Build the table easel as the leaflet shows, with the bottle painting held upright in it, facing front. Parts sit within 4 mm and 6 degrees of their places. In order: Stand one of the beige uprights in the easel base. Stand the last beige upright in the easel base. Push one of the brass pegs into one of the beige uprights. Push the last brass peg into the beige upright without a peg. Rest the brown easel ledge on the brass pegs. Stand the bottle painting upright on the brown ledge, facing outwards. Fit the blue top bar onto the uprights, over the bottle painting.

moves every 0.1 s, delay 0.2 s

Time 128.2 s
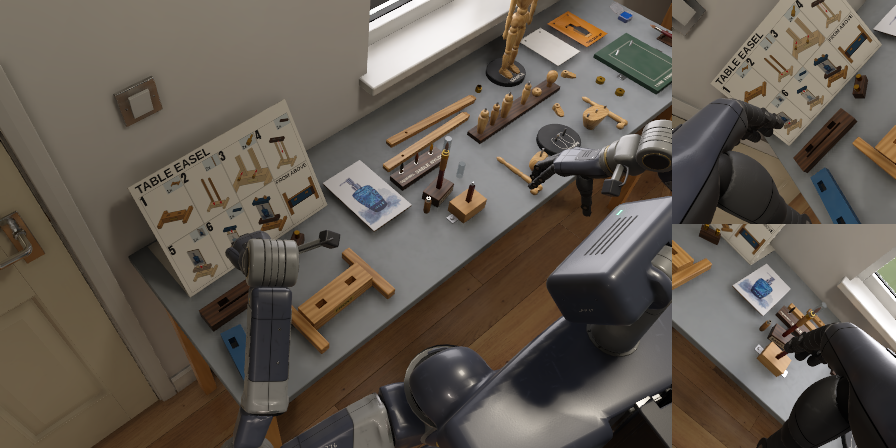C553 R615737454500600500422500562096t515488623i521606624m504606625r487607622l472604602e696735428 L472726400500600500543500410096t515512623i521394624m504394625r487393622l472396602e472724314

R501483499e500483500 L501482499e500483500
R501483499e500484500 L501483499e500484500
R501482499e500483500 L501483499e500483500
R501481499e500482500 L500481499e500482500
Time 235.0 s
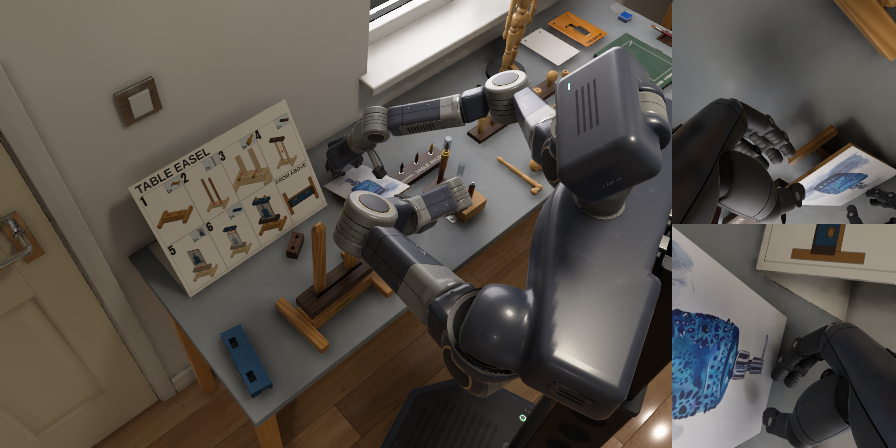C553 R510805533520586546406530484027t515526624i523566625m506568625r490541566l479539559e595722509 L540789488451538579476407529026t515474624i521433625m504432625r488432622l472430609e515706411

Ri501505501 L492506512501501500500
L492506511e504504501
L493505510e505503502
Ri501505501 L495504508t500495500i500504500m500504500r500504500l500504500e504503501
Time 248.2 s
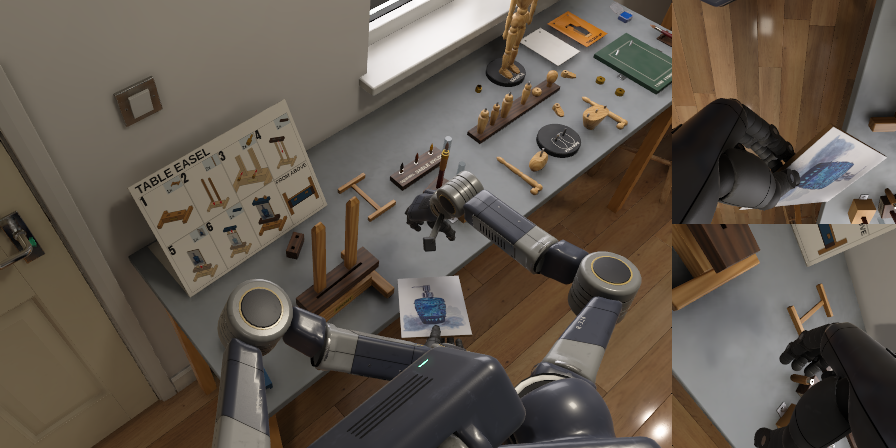C553 R557773458539591511423526558064t515509624i521587626m504589625r488589622l472587609e608708381 L547759387516536592501407536000t515460624i522446626m504447625r487449621l472449609e474689356

R499478488492514509500t500509500i500488500m500488500r500488500l500489500 L470485491511512505500
R499478488493514510500t500507500i500488500m500488500r500488500l500495500e506492497 L470487491512512505500
R499477487493514510500t500501500i500498500m500499500r500494500l500498500 L470489491513512505500
R499476487492514509500t501500500i500497500m500498500l500498500 L471489490513513504500
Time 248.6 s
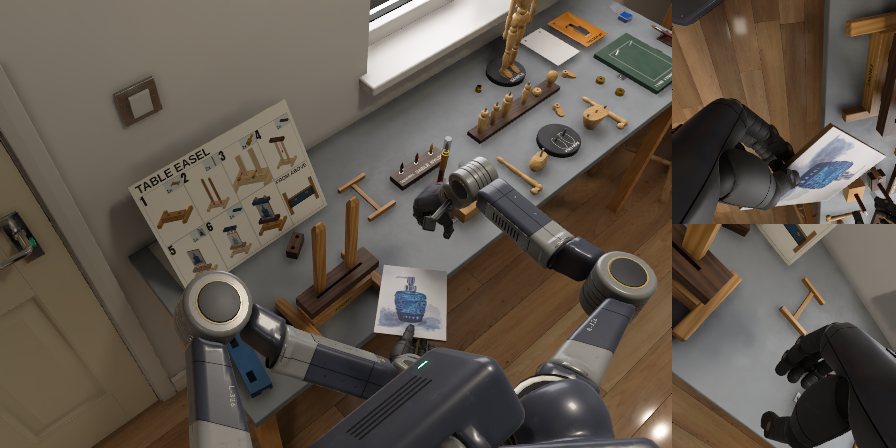C553 R556763452525597494434522571035t515523624i521573626m504573625r488574622l472572609e612705379 L534751383528525593512403522000t515460624i521446626m505447625r487449621l472449609e461679354

R499476488492514509500t500501500i500497500m500498500r500499500 L471489490513513503500
R498476488492514509500t500507498i500493498m500496499 L469489491513513503500
R498476487491514509500t500501500i500498500m500499500 L469490491513513502500e457499482
R497475487491513508500t500505499i500497499m500499499r500499500 L469490491514513501500e449508478
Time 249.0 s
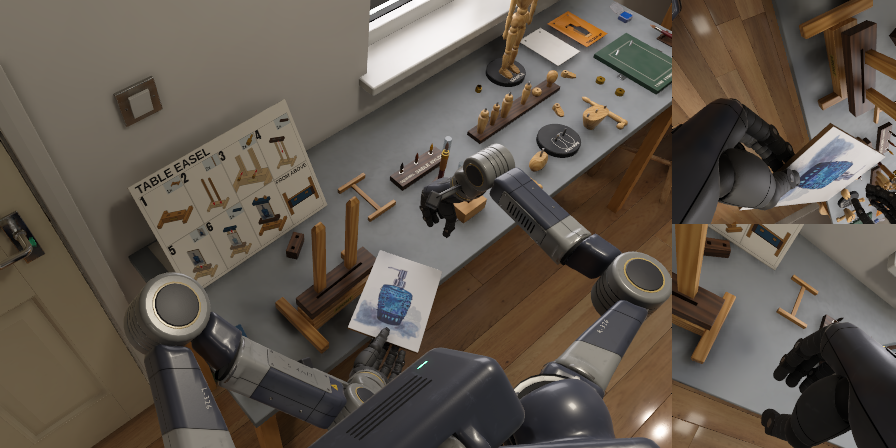C553 R555753446508597479447522582029t515525624i521568626m504569625r488569622l472570609e615702377 L522745379546509589520402500000t515460624i521446626m505447625r487449621l472449609e448674349

R497475488491513508500t500498501i500502501m500499501 L470489491514513500500e449507471
R497475487491513508500m500499500 L471488492514513500500e449502463
R497475487490513508500t500498501 L472487493514513499500
R497475487489513508500e503490497 L473484494514513498500
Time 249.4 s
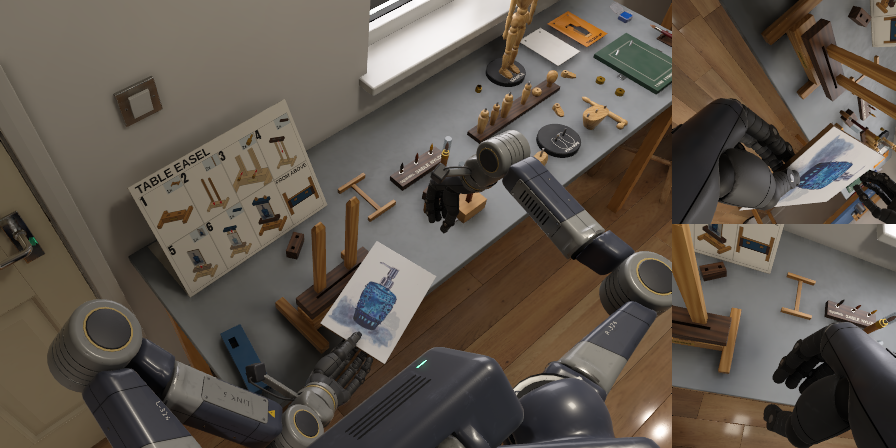C553 R553742441490593465462529588024t515528624i521566625m504568625r488568622l472570609e617699375 L509740375562493578519405476000t515460624i521446626m505447625r487449621l472449609e427674339

R497475486489513507500 L476482496513513498500e452513435
R497475486489513506500 L482479500513513498500e457525433
R495475486489513506500 L487476503513513497500
R496475486488513506500 L491477504510510497500
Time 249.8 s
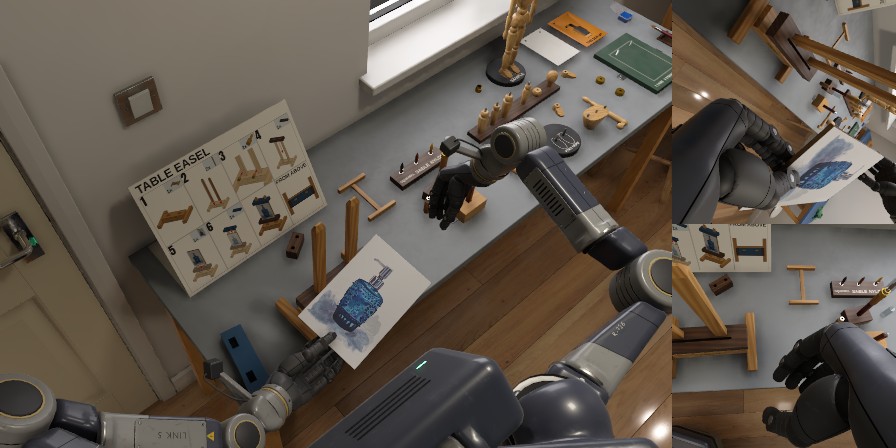C553 R552731435472584455476540589026t515526625i521567626m504567625r488568622l472570609e619695373 L499733372576478561510411455000t515460624i521446626m505447625r487449621l472449609e406677315

R496475485488512506500 L493480504508507498500
R496475485487512506500 L496485502505505499500
R496476484487512505500 L497492500i498529484m500506498
R495476483487511504500e501489497 L499496499
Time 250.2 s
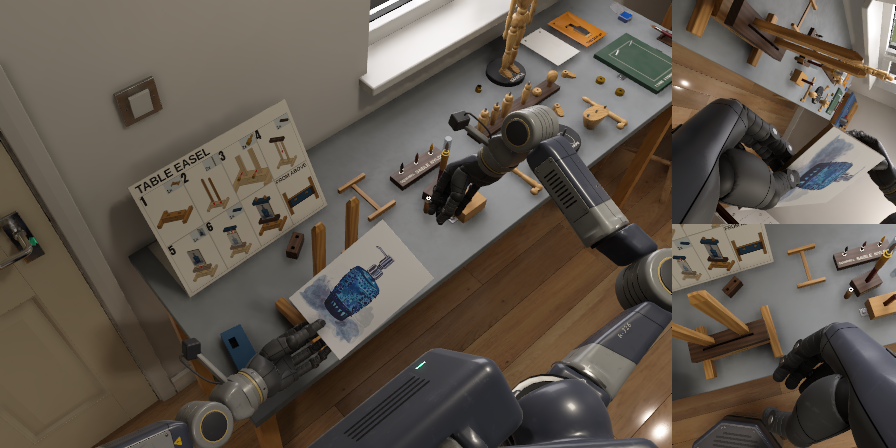C553 R549719428455572448489554584026t515526625i521567626m504567625r488568622l472570609e621691372 L495723374582468547501418443000t515460624i521446626m505447625r487449621l472449609e397690292

R494476482486511503500 L500498499501500500500
R493477480485511502500
R493478479485511502500 L500499499
R491481478486510501500e499500501
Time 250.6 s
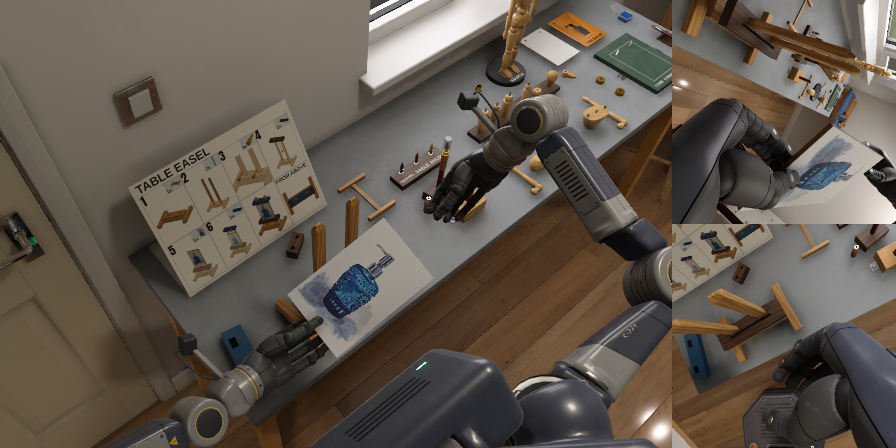C553 R546708421441558443500570571026t515526625i521567626m504567625r488568622l472570609e621687371 L494722374583468545500419442000t515460624i520446626m504447625r487449621l472449609e396693289

R490483477487509500500e497503504
R489488478489507500500e499500501
R490493482491505500500e499499501
R492496487494503500500e498501502
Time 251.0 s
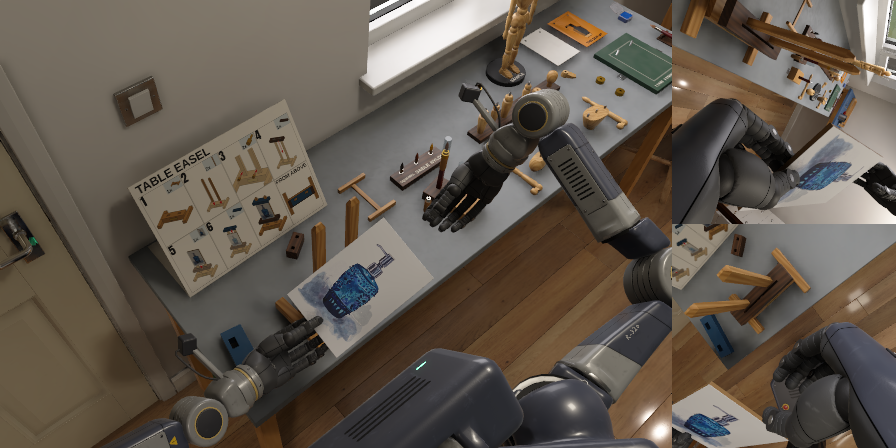C553 R542700411432545442509583555026t515526625i521567626m504567625r488568622l472570609e621686371 L494722374583468545500419442000t515460624i520446626m504447625r487449621l472449609e396693289

R495498492497502500500e498505503
R498499496
hold
hold
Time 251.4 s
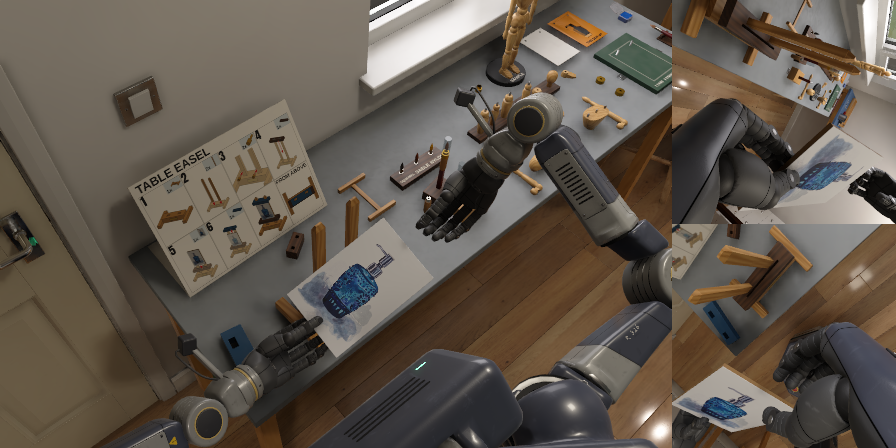C553 R539698407429541442512587547026t515526625i521567626m504567625r488568622l472570609e621686371 L494722374583468545500419442000t515460624i520446626m504447625r487449621l472449609e396693289

Lm500507496
hold
hold
L501499499500500499500
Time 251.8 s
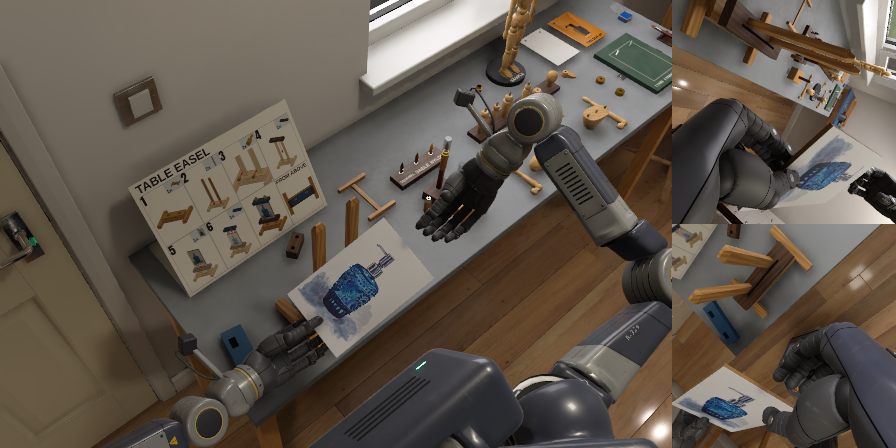C553 R539698407429541442512587547026t515526625i521567626m504567625r488568622l472570609e621686371 L494722374583468545500419442000t515460624i520446626m504447625r487449621l472449609e396693289

hold
L501499498
hold
hold
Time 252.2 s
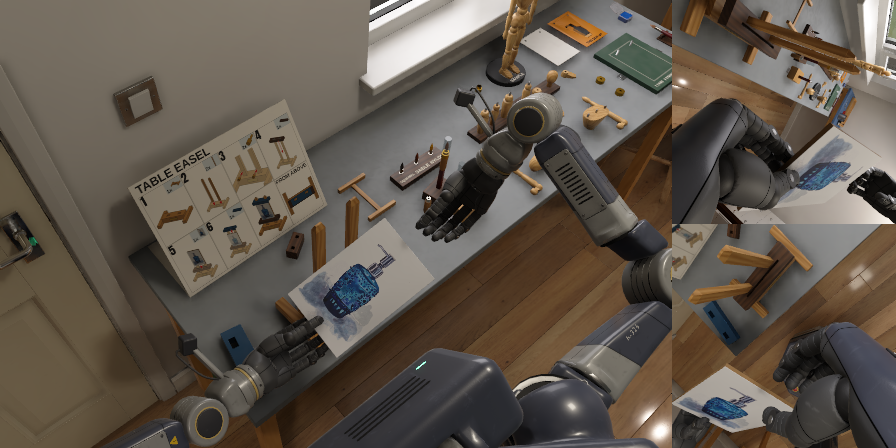C553 R539698407429541442512587547026t515526625i521567626m504567625r488568622l472570609e621686371 L494722374583467545500419442000t515460624i520446626m504447625r487449621l472449609e396693289

hold
R499504498499499502500
R498509498499498504500
R495513496499497505500
R492515493498497505500
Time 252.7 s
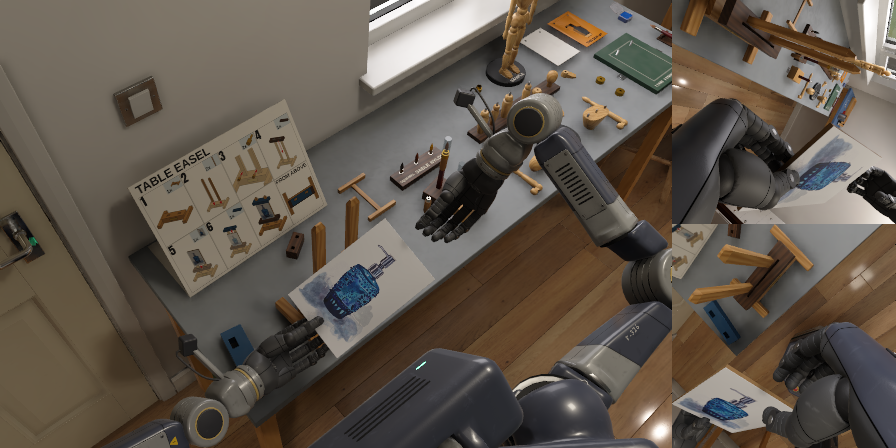C553 R539699407429540441510588547026t515526625i521567626m504567625r488568622l472570609e621687371 L494722374583467545500419442000t515460624i520446626m504447625r487449621l472449609e396693289

R488513490
R487509488500500502500
R488507488
R490505490500500500500t500505500i500495500m500497501r500496500l500495500
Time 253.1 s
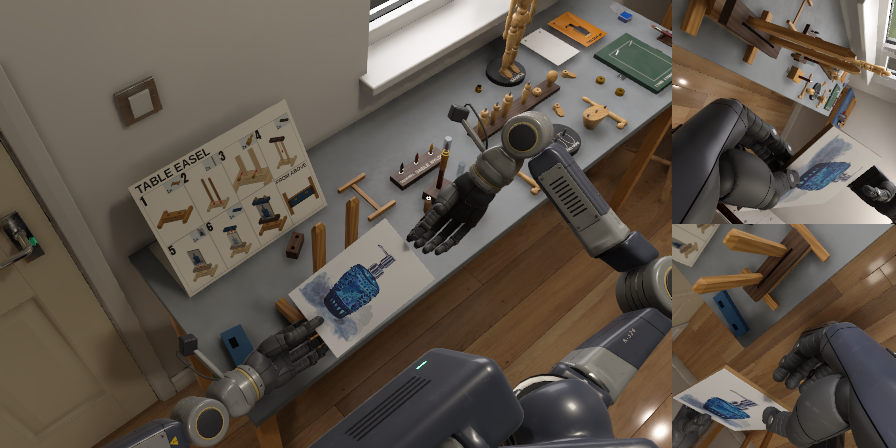C553 R535705404429534438503589545026t515526625i521567626m504567625r488568622l472570609e622694372 L495722374583467545500419442000t515460624i520446626m504447625r487449621l472449609e396693289

R492503493t500506500i500494500m500496501r500495500
R495501495t500506500i500493500m500495500r500495500l501494500
Rt500505500i500493500m500494500r500495500l501494500
Rt500505500i500493500m500494500r500495500l500494500
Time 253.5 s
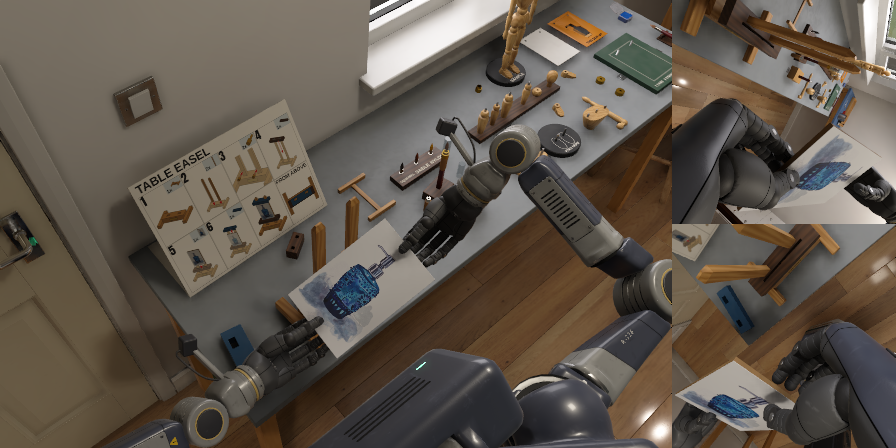C553 R530708400429533438502589545019t515530625i521563626m504565626r488564622l472566609e621697372 L494722374583467545500419442000t515460624i520446626m504447625r487449621l472449609e396693289

Rt500505500i500493500m500494500r500495500l500495500
Rt500505499i500494499m500494499r500495500l500494500
Rt500505499i500496499m500494499r500495500l500494500
Rt500502499m500499500r500493500l500494500
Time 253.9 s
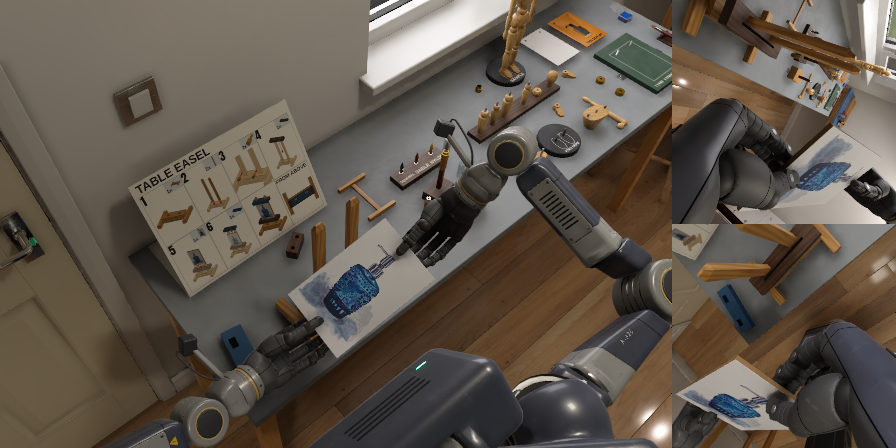C553 R530708400429533438502589545005t515536625i521555626m504558626r488558622l472559609e621697372 L494722374583467545500419442000t515460624i520446626m504447625r487449621l472449609e396693289

Rt501518494i499489496m500497498r500493500l500495500
Rt504533484i498481492m500493496r500495498
Rt506543474i498475487m501490494r501493496 Lt500470485i499523489m501505498r501503499
Rr501492496l501498499 Lt499489496i500508497m500502499r500501500
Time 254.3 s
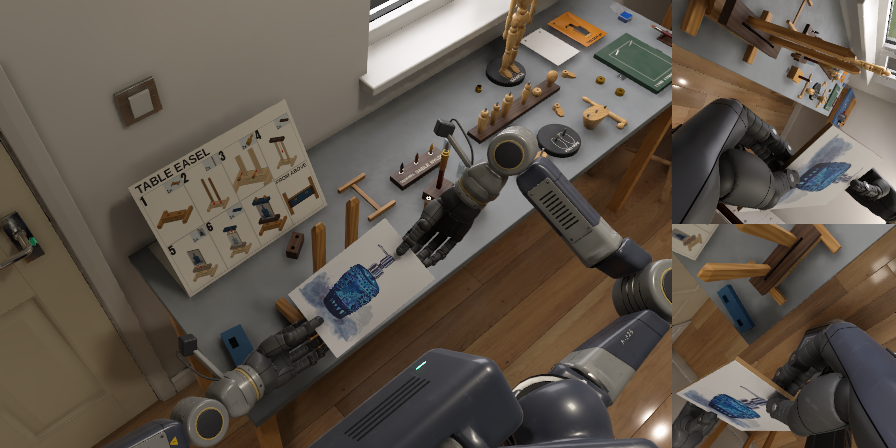C553 R530708400429533438502589545001t515537625i521553626m504554625r487552623l472551610e621697372 L494722374583467545500419442000t515460624i520446626m504447625r487450621l472449609e396693289

Ri496474487m500490495r501493497l501497499 Lt500501500i500499500m500499500r500499500l500499500
Rt505541475i497473486 Lt500502500i500498500m500498500r500497500l500497500
Rt505540476m500490495 Lt499503500i500498500m500496500r500495500l500496500
L500500499t500503499i500497499m500495500r500495500l500495500
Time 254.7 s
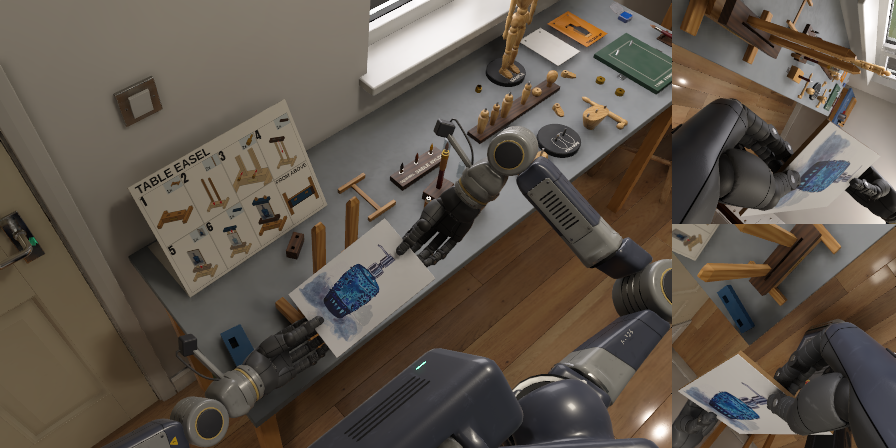C553 R530708400429533438502589545000t516540624i521553626m505553624r487551622l473549609e621697372 L495722374583467545500418442001t515461624i521444626m504447625r488450621l472449609e396693289

Lt500510500i500489499m500489500r500491500l500486500
Lt500509500i500491499r500490500l500489500
Ri497471485 Li500495500r500490501l500492500
Lt500502500l501495500
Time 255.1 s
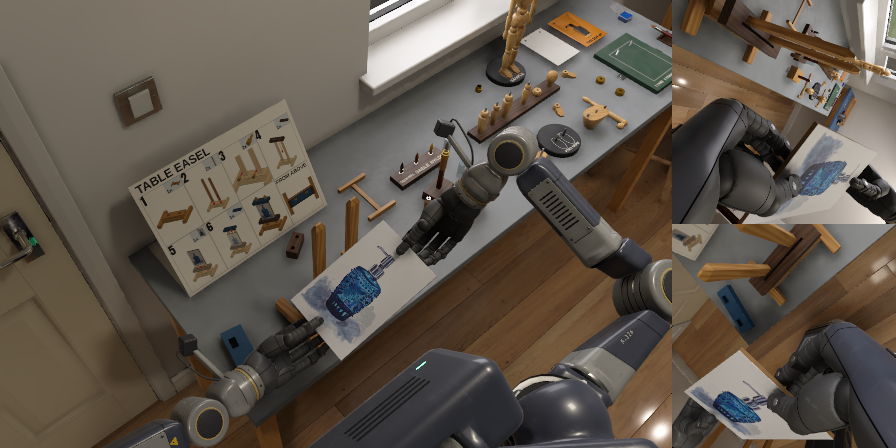C553 R530708400429533438502589545000t516540624i521554627m504552624r487549621l473547609e621697372 L494722374583467545500419442013t515467624i520439625m504440625r488443621l472441609e396694289

hold
L496501496
L490503494
L483506490
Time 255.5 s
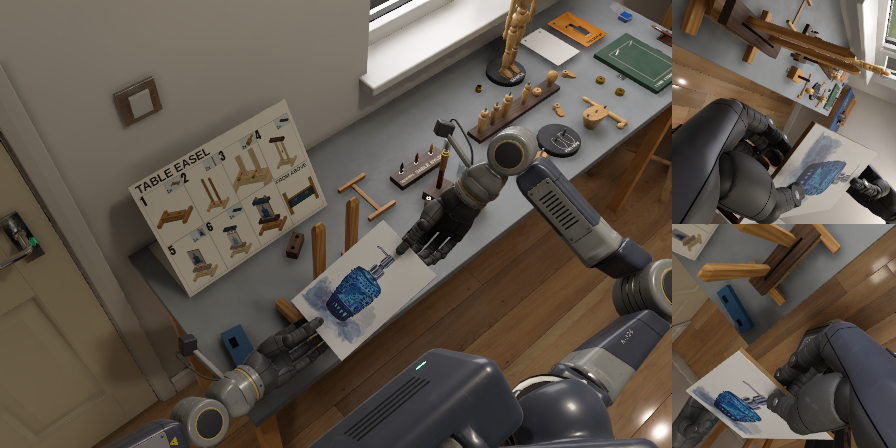C553 R530708400429533438502589545000t516540624i521554627m504552624r487549621l473547609e621697372 L494722374583467545500419442024t515473624i520433625m504434625r488433622l473432609e396694289

L478508487
R499498500503499500500 L481507488
R499497503506499499500 L488504492
R499499508510498498500t503540476i497471484m501492496e500491500 L495502496
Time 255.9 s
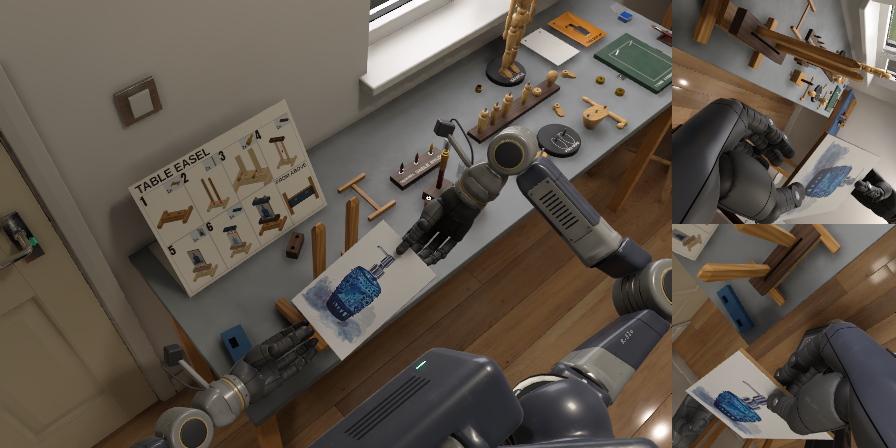C553 R530708400429533438502589545000t516540624i521554627m504552624r487549621l473547609e621697372 L488725370583467546500419442024t515473624i520433625m504434625r488433622l473431609e398710271

R499504511514497498500 L499501499
R499509511516496497500
R499512511517495497500
R499512510518494497500
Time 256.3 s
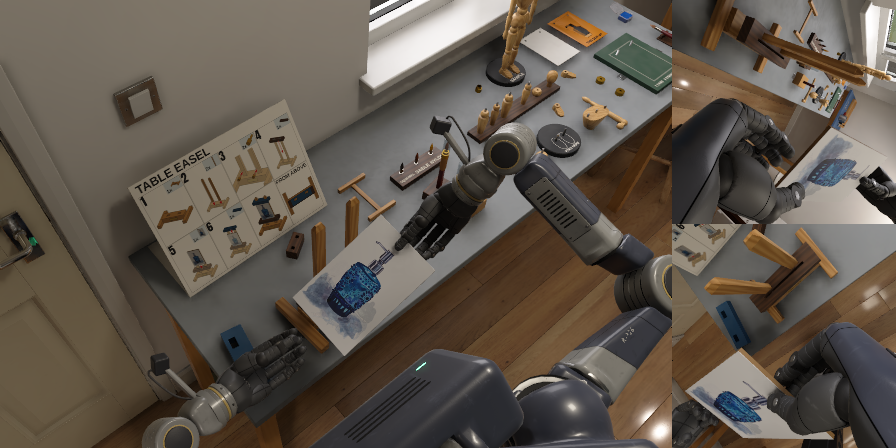C553 R529708404432544442503581558000t516540624i521554626m504552624r487549621l473547609e621694372 L484726368583467545500419442024t515473624i520433625m504434625r488433622l473431609e401718263

R499513509517494496500
R500513508517493496500
R500512508517492496500
R500512507516493496500e502501498
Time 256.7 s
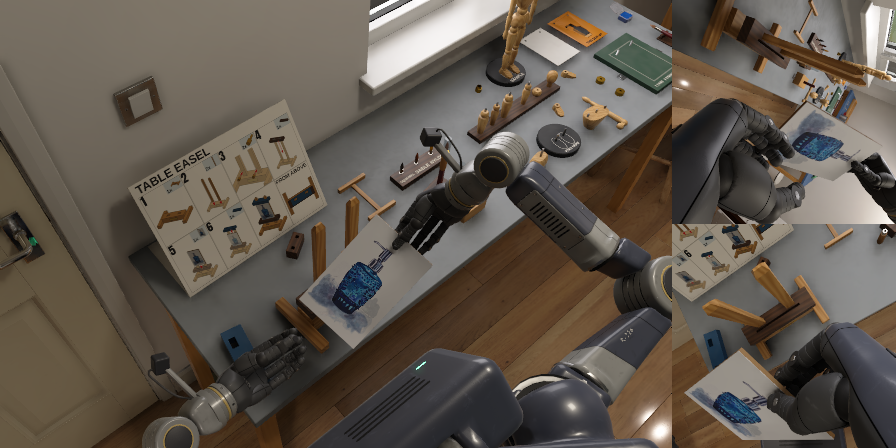C553 R529714408438560449501565576000t516540624i521554626m504552624r487549621l473547609e621695372 L484726368583467545500419442024t515473624i520433625m504434625r488433622l473431609e401718263

R500511506516493496500e502501498
R500510505516492496500e503503498
R500509504516491496500e504504497
R499509504516491496500
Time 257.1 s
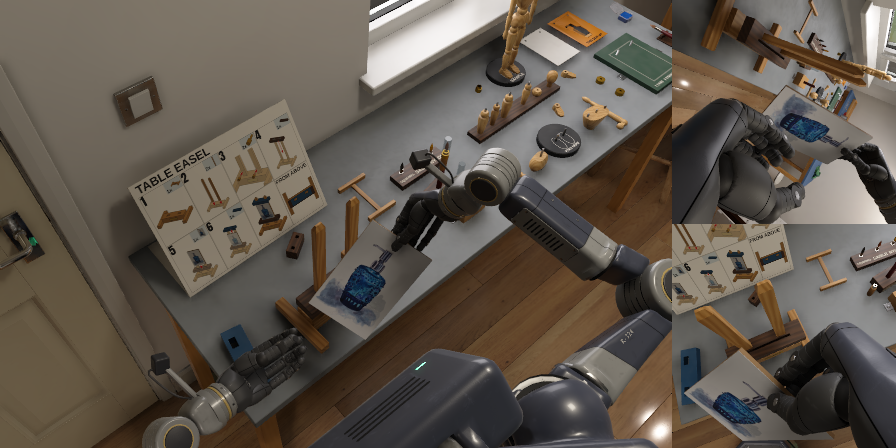C553 R529721413449577461494541591000t516540624i521554626m504552624r487549621l473547609e622696371 L484726368583467545500419442024t515473624i520433625m504434625r488433622l473431609e401718263

R499508503515491496500
R498507502515490496500
R498507502515490496500t502540476i497470484r501495498
R498506501515491496500
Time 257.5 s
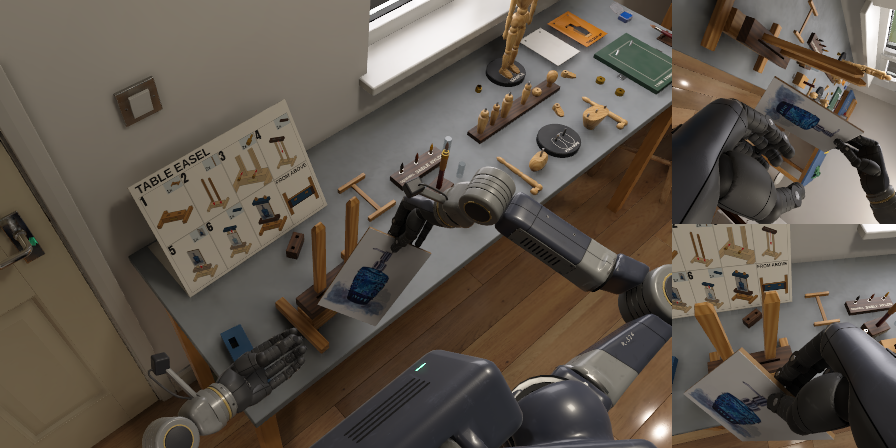C553 R529726416459588475482519596000t516540624i521554626m504552624r487549621l473547609e624698370 L484726368583467545500419442024t515473624i520433625m504434625r488433622l473431609e401718263

R497505500515490496500
R496505499515490496500e503502496
R496505498514490496500
R496504497514489496500
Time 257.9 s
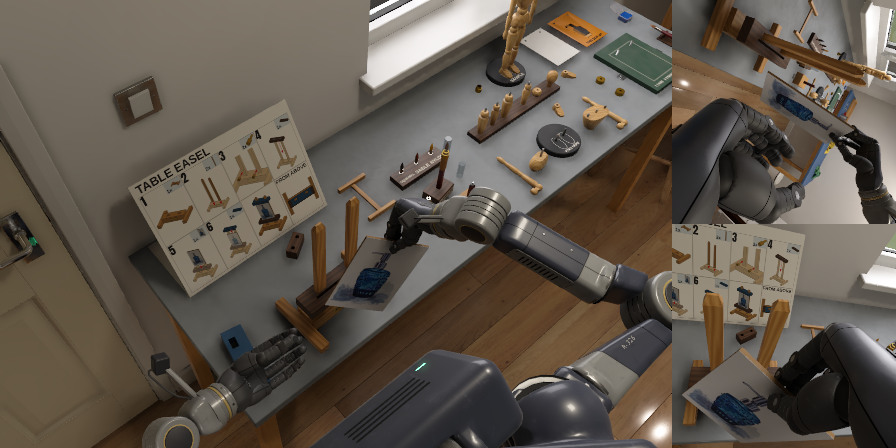C553 R528729418468594490467499595000t516540624i521554626m504552624r487549621l473547609e625701368 L484726368583467545500419442024t515473624i520433625m504434625r488433622l473431609e401718263

R495503497515489496500
R494503496515490496500t502539477m501493497r502494497
R493503495514490495500
R493504496513490496500
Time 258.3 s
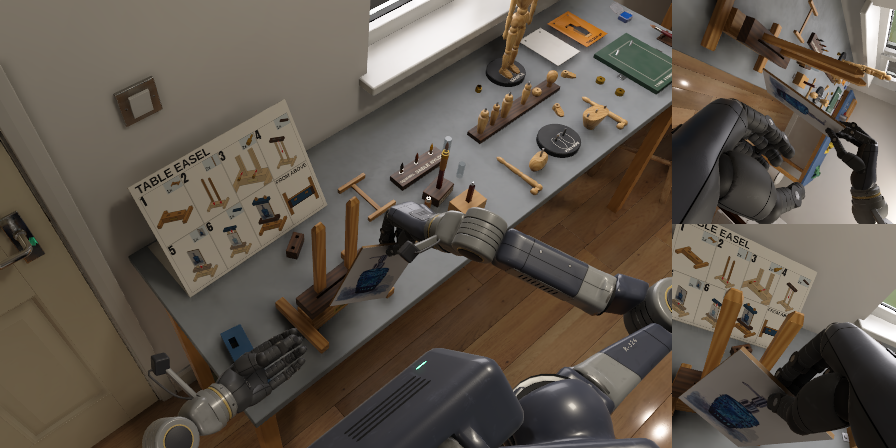C553 R526732418474596507452481585000t516540624i521554626m504552624r487549622l473547609e626703366 L484726368583467545500419442024t515473624i520433625m504434625r488433622l473431609e401718263

R493506497512490497500r501495498
R494505497509493497500
R496504498506496498500
R498502498503497499500
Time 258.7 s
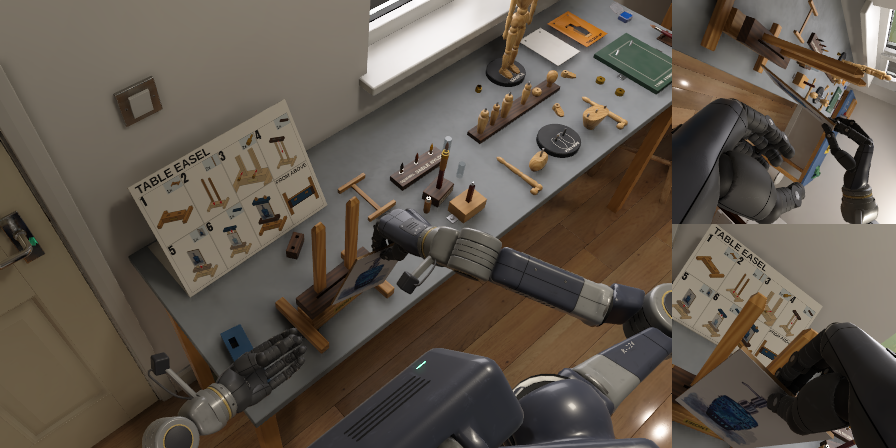C553 R523734417478595523438468571000t516540624i521554626m504552625r488550622l473547609e627706365 L484726368583467545500419442024t515473624i520433625m504434625r488433622l473431609e401718263

R500500498501499500500
R500499499
Rt501539477r500494497l501499499
hold
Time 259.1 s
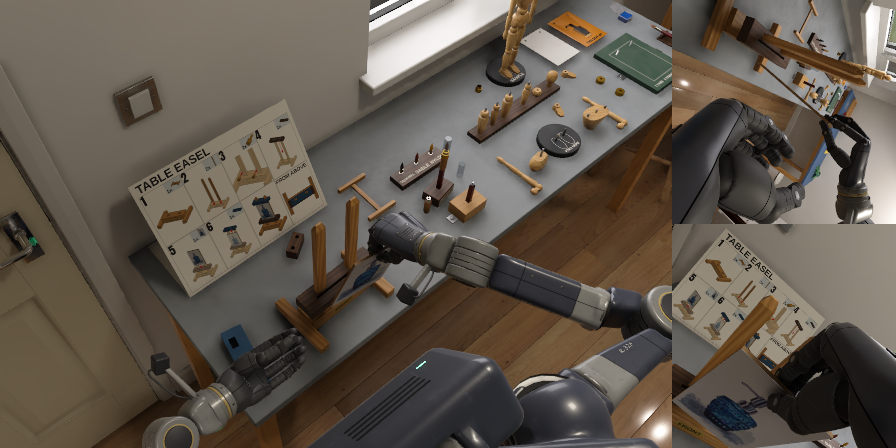C553 R522735417478594528434465567000t516540624i521554626m504552625r488550622l473547609e626707365 L484726368583467545500419442024t515473624i520433625m504434625r488433622l473431609e401718263

hold
Rr502493497
R501499499
R502499499i497469483l499501501e501496500
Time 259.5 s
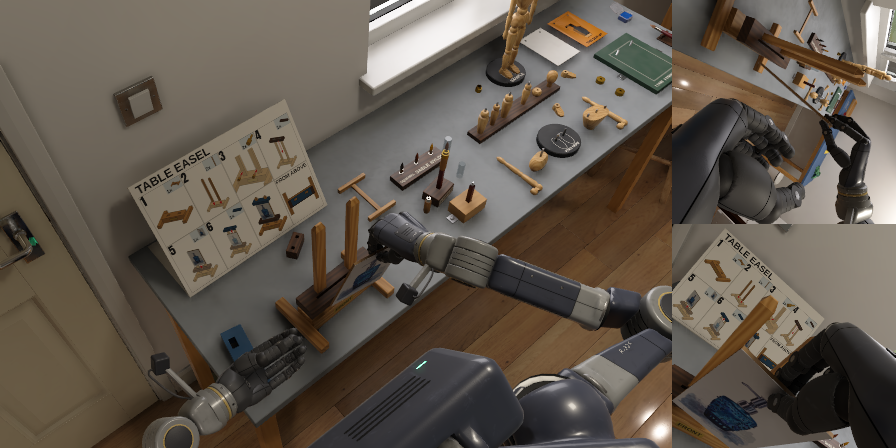C553 R522735417478594528434465567000t516540624i521554626m504552625r487550622l474546608e626707365 L484726368583467545500419442024t515473624i520433625m504434625r488433622l473431609e401718263

hold
hold
R500499499
hold
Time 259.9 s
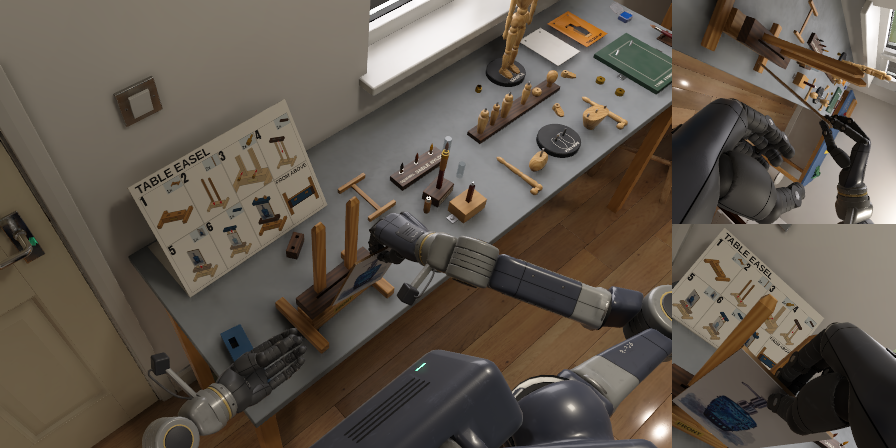C553 R522735417478594528434465567000t516540624i521554626m504552625r488549622l473547609e627707365 L484726368583467545500419442024t515473624i520433625m504434625r488433622l473431609e401718263

hold
R499500501502498501500 L503501503500500499500
R497500503503496501500 L507503509501499497500
R494501507505493502500 L513506516502496494500
R492502509507490503500 L517509522502494490500
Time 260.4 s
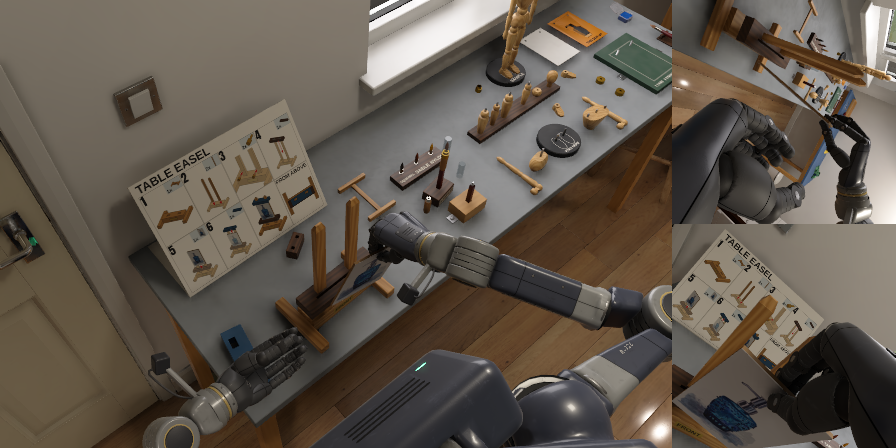C553 R522735417477593528434464566000t516540624i521554626m504552625r488549622l473547609e627707365 L485726369583467545499419442024t515473624i520433625m504434625r488433622l473431609e401718265

R493503508506491502500 L519513524501492487500
R494503506504494502500 L520515522500490485500
R496502503502497501500 L520516520499489485500e516530535
R498501500501499501500 L519518519497488486500e520530534
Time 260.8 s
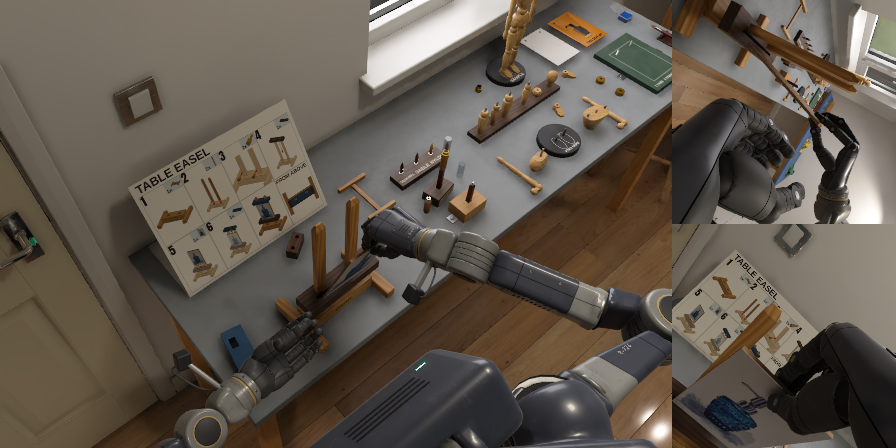C553 R519736421472590532428458555000t516540624i521554626m504552625r488549622l473547609e627709365 L490729377575456549494421439024t515473624i520433625m504434625r488433622l473431609e401725279

L519519518495487488500e523528534
Rt500538478m500493497r501493496 L520520518493487489500
L521519517491487491500
R500499499 L521518516489487492500
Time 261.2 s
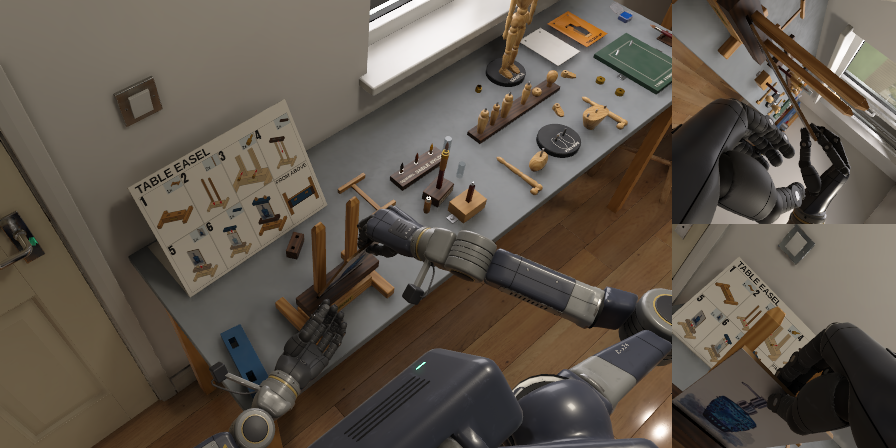C553 R517737422469589533427455551000t516540624i521554626m504552625r488549622l473547609e626710365 L499737388551443564486421440024t515473624i520433625m504434625r488433622l473431609e409738295

L520517515487488494500
L520516514486488495500
L521514514486489497500
L520512515485490499500
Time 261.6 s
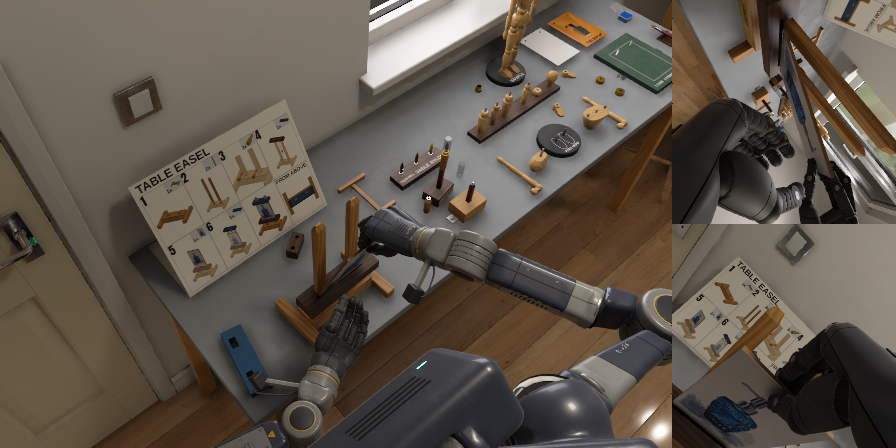C553 R517737423469589533427455551000t516540624i521554626m504552625r488549622l473547609e626710365 L507746397530449581487414451024t515473624i520433625m504434625r488433622l473431609e423748308

L518509516484490500500
L517507517484491502500
L515505519484493503500
L511503520484494503500
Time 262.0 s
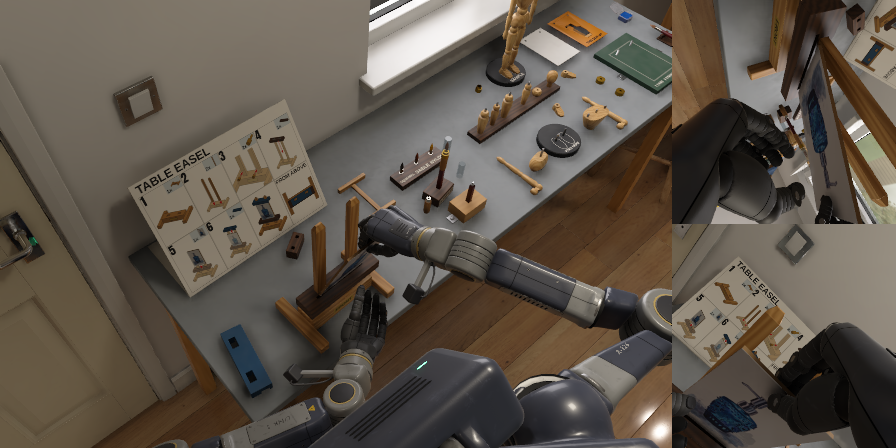C553 R517737423469589533427455551000t516540624i521554626m504552625r488549622l473547609e626710365 L514752404516466593491406467024t515473624i520433625m504434625r488433622l473431609e439751322

L506500519486495504500
L502499517489497503500
L499499513493498502500
L498499508496499501500
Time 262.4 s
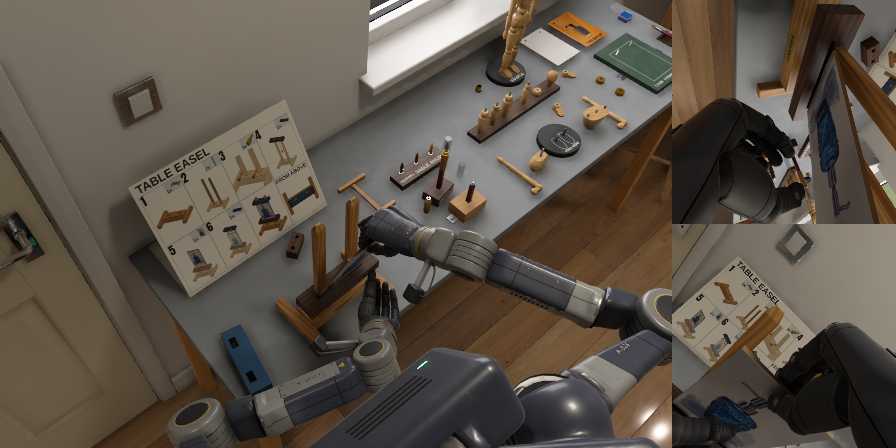C553 R518737423469589533427455551000t516540624i521554626m504552625r488549622l473547609e626710365 L520755415506492600499400492024t515473624i520433625m504434625r488433622l473431609e450745336

hold
L499499499
hold
hold
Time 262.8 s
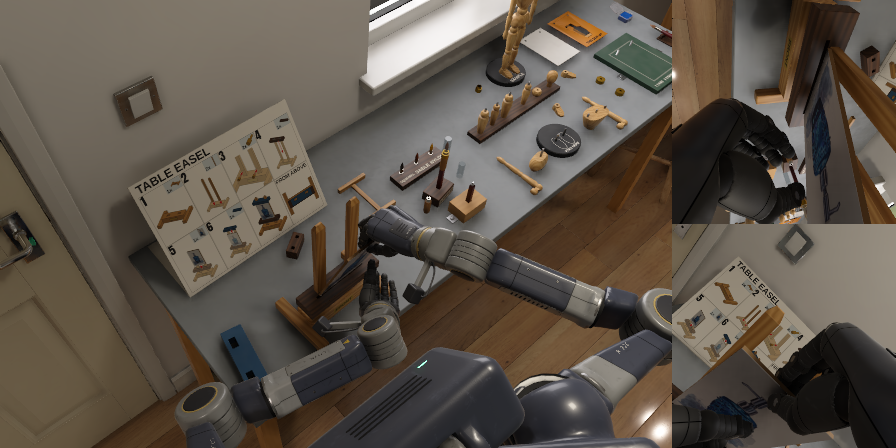C553 R517737423469589533427455551000t516540624i521554626m504552625r488549622l473547609e626710365 L520756419504500600500400500024t515473624i520433625m504434625r488433622l473431609e453741339

hold
hold
R498499498 L498499499
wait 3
R499500499501499500500
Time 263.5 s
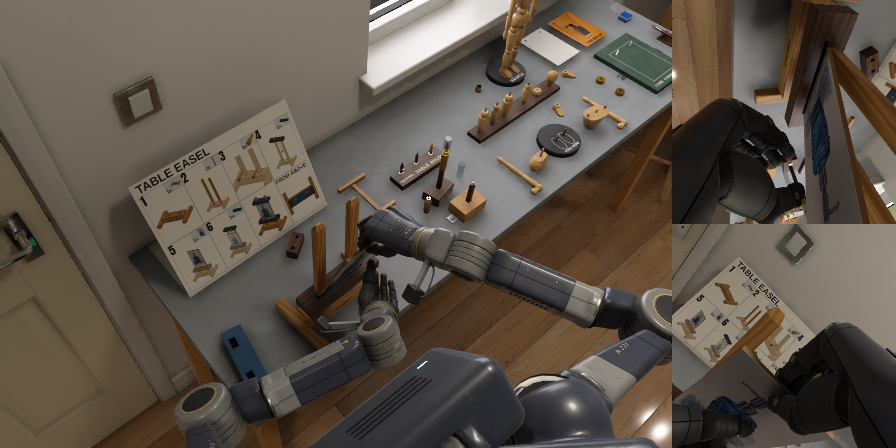C553 R517737423469589533427455551000t516540624i521554626m504552625r488549622l473547609e626710365 L519756419504500600500400500024t515473624i520433625m504434625r488433622l473431609e452741339

R499501499
R499502499
R499502500
R498501500500500499500
R498500499499500498500
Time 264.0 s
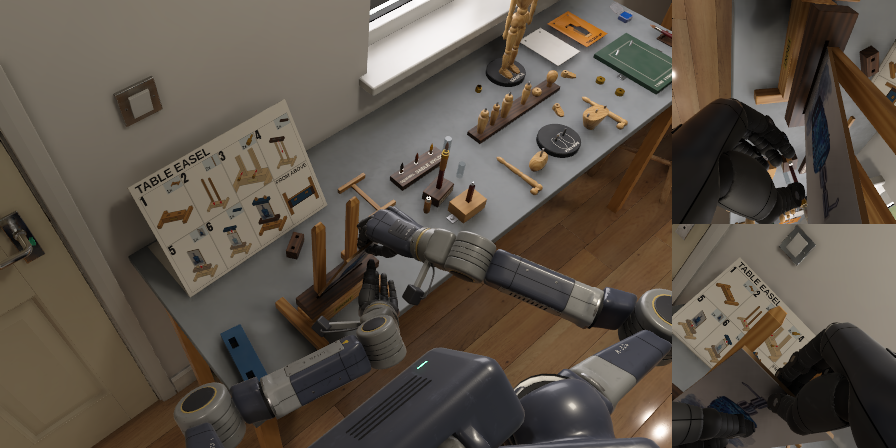C553 R517738423469589534426455550000t516540624i521554626m504552625r488549622l473547609e626710365 L519756419504500600500400500024t515473624i520433625m504434625r488433622l473431609e453741339

R498498500498500498500t499538479i497468482m501493496
R498498500
R499499500499500499500
R499499500498500499500
